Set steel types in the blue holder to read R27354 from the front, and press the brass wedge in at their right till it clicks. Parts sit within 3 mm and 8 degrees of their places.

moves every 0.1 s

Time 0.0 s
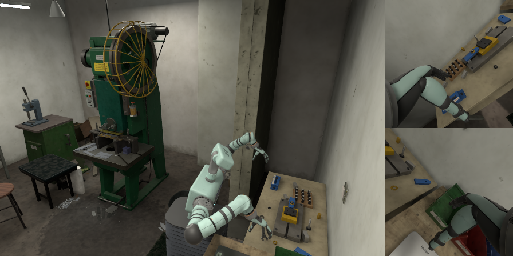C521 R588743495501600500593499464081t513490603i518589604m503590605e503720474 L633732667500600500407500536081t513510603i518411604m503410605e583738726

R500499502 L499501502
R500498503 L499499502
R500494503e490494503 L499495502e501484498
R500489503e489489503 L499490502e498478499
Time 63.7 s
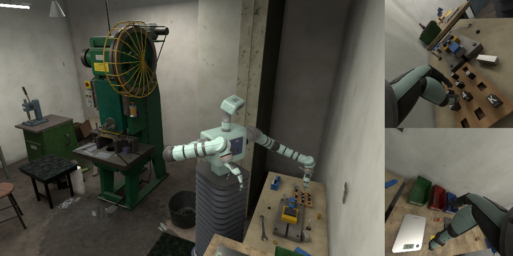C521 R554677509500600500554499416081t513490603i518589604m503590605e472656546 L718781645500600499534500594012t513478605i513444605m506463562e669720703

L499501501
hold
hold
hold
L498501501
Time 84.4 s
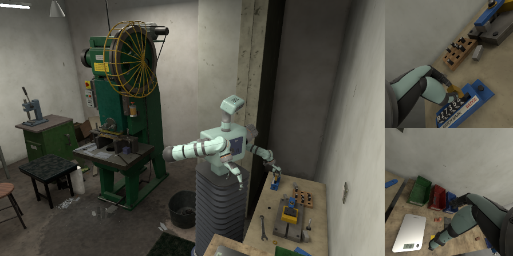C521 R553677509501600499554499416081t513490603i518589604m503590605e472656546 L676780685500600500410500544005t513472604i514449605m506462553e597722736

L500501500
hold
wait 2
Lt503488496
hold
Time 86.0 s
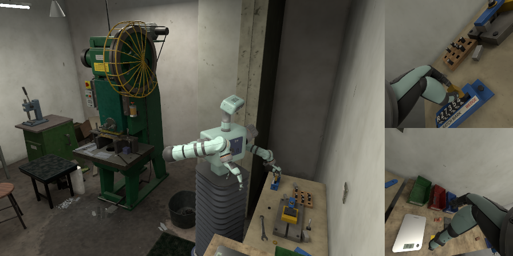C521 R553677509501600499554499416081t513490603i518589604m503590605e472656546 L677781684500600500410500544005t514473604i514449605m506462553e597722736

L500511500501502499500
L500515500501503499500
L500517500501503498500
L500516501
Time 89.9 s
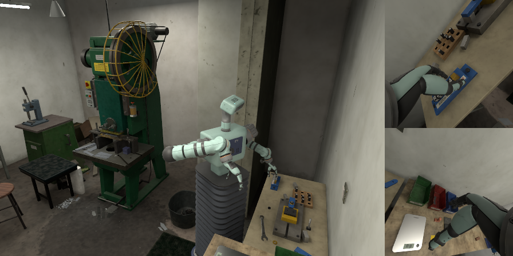C521 R553677509501600499554499416081t513490603i518589604m503590605e472656546 L667781693485598509414482547022t551457595i515404599m503442601e598712742

Lt498457468i507480487m501430485
Lt488474480i505492493
Lt490490493i503498498m501489491
Lt497502504i502505505m500514510
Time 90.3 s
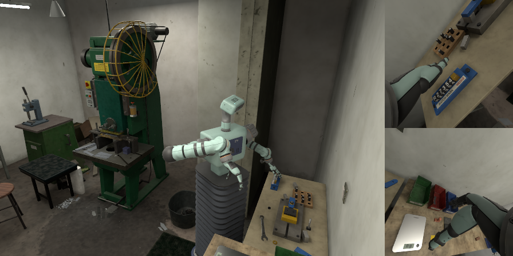C521 R553677509501600499554499416081t513490603i518589604m503590605e472656546 L667781693485598509414482547025t550415563i522383585m504373587e598712742

Lt494509511i502515512m500563517
Lt487514514i502519514m501589487
Lt480515511i502514509m501572456
Lt484511507i501509505
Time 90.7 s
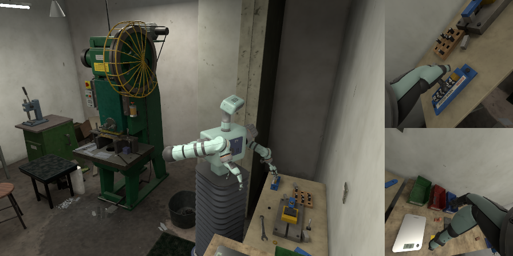C521 R553677509501600499554499416081t513490603i518589604m503590605e472656546 L667781693485598509414482547000t537427578i524400599m504461582e598712742

Lt490507502i500507503
Lt497503500
Lt500502500m500500494
L500505500t500501500
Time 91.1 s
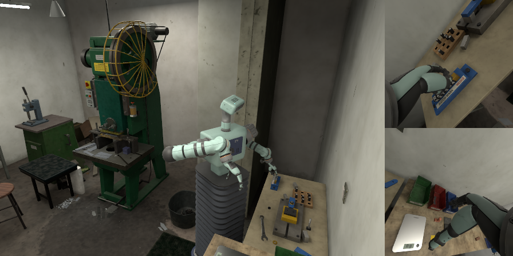C521 R553677509501600499554499416081t513490603i518589604m503590605e472656546 L667781693485598509414482547000t528433579i524407602m505467557e598712742

L500510500t500501500e498506496
L500513500e497508495
L500513500
L500513500
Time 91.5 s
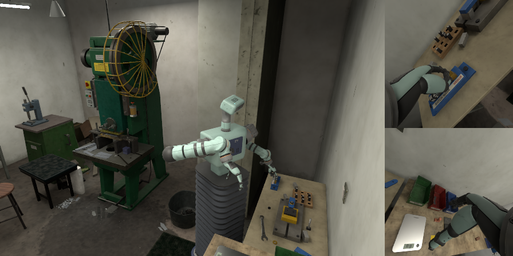C521 R553677509501600499554499416081t513490603i518589604m503590605e472656546 L667786693485598509414482547000t528434579i524407602m505467554e597715740

L500512500
L499512501
L499515501
L501516501i501502501
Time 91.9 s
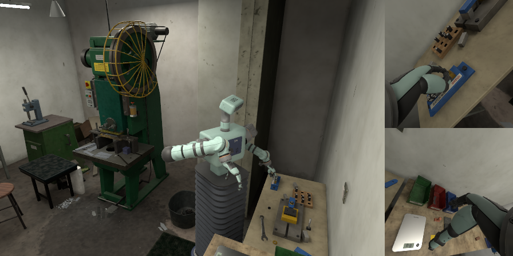C521 R552677509501600499554499416081t513490603i518589604m503590605e472656546 L666788693488599507413486547000t528434579i523405601m505467554e596716739

hold
hold
L502514500
L502514500504500506500i501504502
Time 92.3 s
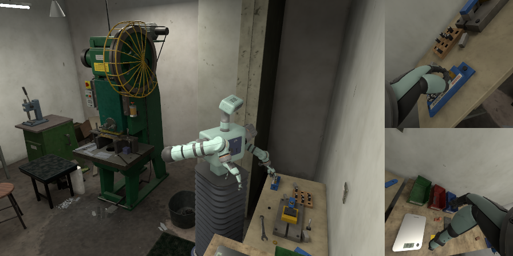C521 R552677509501600499554499416081t513490603i518589604m503590605e472656546 L666788693490599505413488548000t528434579i524406601m505467554e595716739

hold
Li501504502
L502510500
L502503500i502505502
L502490500
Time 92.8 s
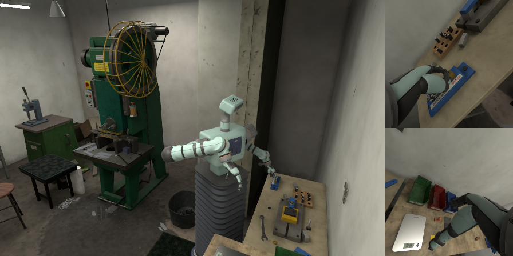C521 R553677509501600499554499416081t513490603i518589604m503590605e472656546 L666788693488599506413486547000t528434579i524407602m505467554e596716740

L501472500
L500459499i500499500e501483509
L499456499i499497499e494493502
L499463499e492501498
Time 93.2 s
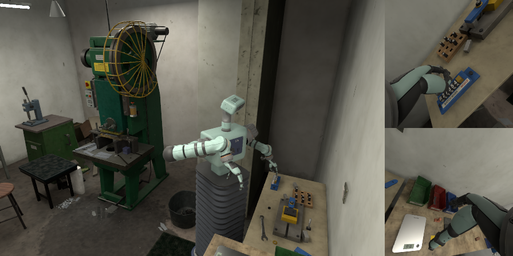C521 R554676509500600499554499416081t513490603i518589604m503590605e472656546 L667772693485598509413482547000t528434579i525409603m505467554e595711742

L500474500e494504496
L501486500e496504497
L501496500
L501501500
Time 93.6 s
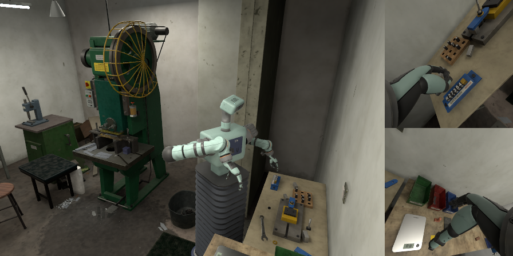C521 R553677509501600499554499416081t513490603i518589604m503590605e472656546 L666764693484598509414482547000t528434579i524408602m505467554e593712741

hold
hold
hold
hold
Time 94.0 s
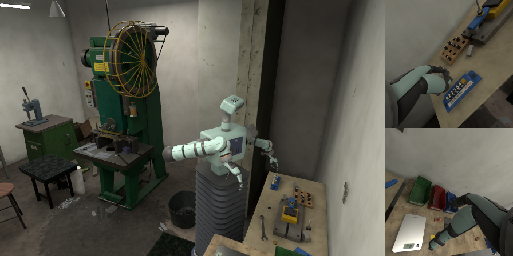C521 R553677509501600499554499416081t513490603i518589604m503590605e472656546 L667764693484598509414482547000t528434579i524408602m505467554e593712741

hold
hold
Lt500506507i499500500m500500504
Lt497524521i497501501m500500519
Lt492548526i495502501m499478544
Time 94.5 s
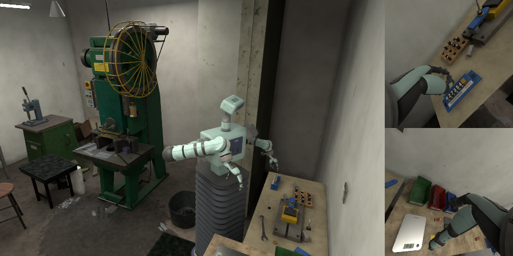C521 R553677509501600499554499416081t513490603i518589604m503590605e472656546 L667764693484598509414482547000t527447593i523408603m505468566e593712741

Lt487565517i495503502m499450546
Lt488549507i496502501
Lt491534498m500467509
Lm500482500
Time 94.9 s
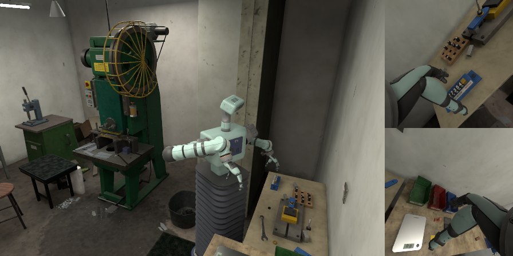C521 R553677509501600499554499416081t513490603i518589604m503590605e472656546 L667764693484598509414482547078t514505605i518410604m504419606e593712741

hold
Lt500504499
hold
hold
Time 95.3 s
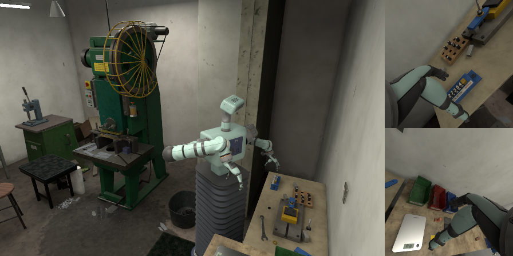C521 R553677509501600499554499416081t513490603i518589604m503590605e472656546 L667764693484598509414482547081t513511603i518410604m504411605e593712741

hold
hold
hold
hold
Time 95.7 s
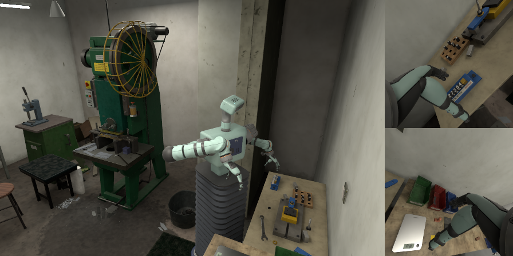C521 R553677509501600499554499416081t513490603i518589604m503590605e472656546 L667764693484598509414482547081t513511603i518410604m504411605e593712741

hold
hold
hold
hold
